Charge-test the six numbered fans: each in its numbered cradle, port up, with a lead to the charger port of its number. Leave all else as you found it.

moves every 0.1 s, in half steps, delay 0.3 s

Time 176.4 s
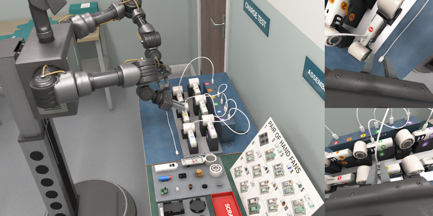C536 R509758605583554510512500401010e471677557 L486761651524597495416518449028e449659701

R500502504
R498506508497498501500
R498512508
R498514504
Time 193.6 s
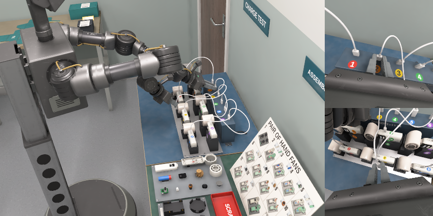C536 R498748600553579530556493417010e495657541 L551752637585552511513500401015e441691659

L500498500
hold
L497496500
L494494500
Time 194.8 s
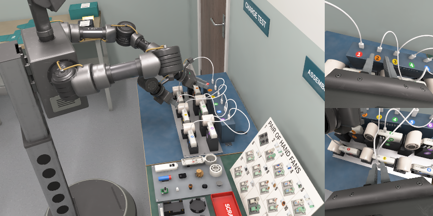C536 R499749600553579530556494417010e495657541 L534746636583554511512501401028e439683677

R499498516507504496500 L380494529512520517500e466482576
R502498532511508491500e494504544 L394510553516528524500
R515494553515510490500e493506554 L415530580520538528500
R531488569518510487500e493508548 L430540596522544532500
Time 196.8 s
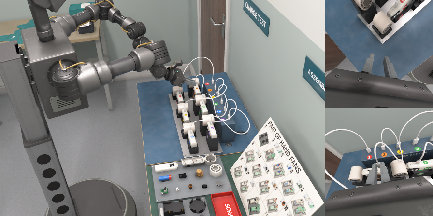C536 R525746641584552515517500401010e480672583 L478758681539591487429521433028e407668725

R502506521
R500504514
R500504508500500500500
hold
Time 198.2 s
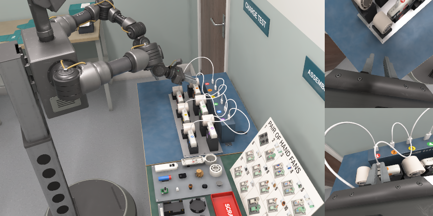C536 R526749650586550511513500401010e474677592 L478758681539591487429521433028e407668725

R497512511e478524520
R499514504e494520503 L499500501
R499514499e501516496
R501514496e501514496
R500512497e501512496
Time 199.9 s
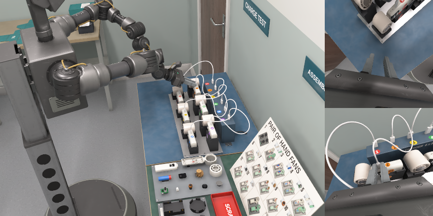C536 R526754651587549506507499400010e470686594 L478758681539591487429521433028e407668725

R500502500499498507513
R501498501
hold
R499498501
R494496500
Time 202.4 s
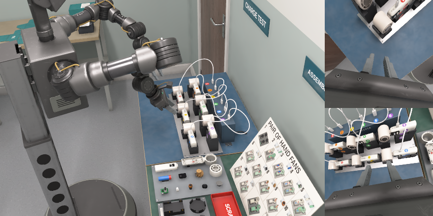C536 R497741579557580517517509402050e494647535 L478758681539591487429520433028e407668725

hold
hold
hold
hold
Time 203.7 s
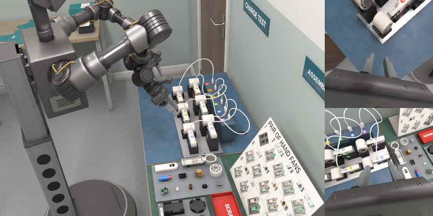C536 R500734565561578488497487401050e485629553 L478758681539591487429521433028e407668725

hold
hold
hold
hold
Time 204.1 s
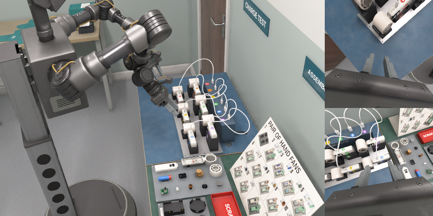C536 R500734565561578488497487401050e485629553 L478758681539591487429521433028e407668725

hold
hold
hold
hold
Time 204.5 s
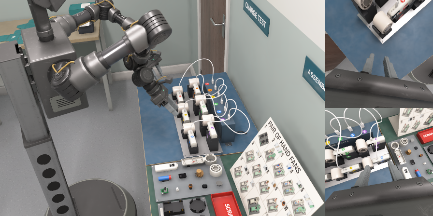C536 R500734565561578488497487401050e485629553 L478758681539591487429521433028e407668725

done
